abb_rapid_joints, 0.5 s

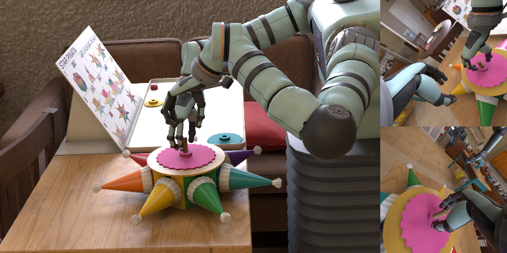R joints 77 12 -58 92 76 -87 53, 430 169 128, 0 0 -100, 50 87 0, 33, tips 12 16 105, 18 61 105, 3 62 106. L joints 31 80 -1 135 104 -99 71, 413 281 223, 0 0 -100, -97 25 0, 36, tips 13 -15 105, 18 -64 105, 3 -64 105. Torso joints 235. Base. Camera 296 1504 716, 8 -92 -38, -100 -6 -7
T_ROB_R: MoveAbsJ [76.9,11.5,-57.6,92.4,76.2,-86.6,52.9], vmax, fine, tool0;
T_ROB_R: g_MoveTo 33.0;
T_ROB_R: Set_thumb [12.4,15.8,104.9];
T_ROB_R: Set_index [18.2,61.2,105.4];
T_ROB_R: Set_middle [3.2,61.7,106.0];
T_ROB_L: MoveAbsJ [30.6,79.8,-1.0,135.0,104.4,-99.0,70.8], vmax, fine, tool0;
T_ROB_L: g_MoveTo 36.4;
T_ROB_L: Set_thumb [12.8,-14.8,104.6];
T_ROB_L: Set_index [18.1,-63.9,105.0];
T_ROB_L: Set_middle [3.3,-63.8,105.2];
Set_torso [235.2];
Set_base [0.0,0.0,0.0];

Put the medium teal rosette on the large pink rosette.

T_ROB_R: MoveAbsJ [74.8,23.9,-53.1,109.8,86.5,-93.1,54.3], vmax, fine, tool0;
T_ROB_R: g_MoveTo 49.2;
T_ROB_R: Set_thumb [12.5,8.1,104.9];
T_ROB_R: Set_index [18.2,69.7,105.4];
T_ROB_R: Set_middle [3.2,71.0,105.0];
T_ROB_L: MoveAbsJ [30.8,79.9,-1.1,135.0,104.5,-99.0,70.9], vmax, fine, tool0;
T_ROB_L: Set_thumb [12.6,-14.2,104.6];
T_ROB_L: Set_middle [3.6,-63.3,105.1];
Set_base [0.1,-0.2,0.0];
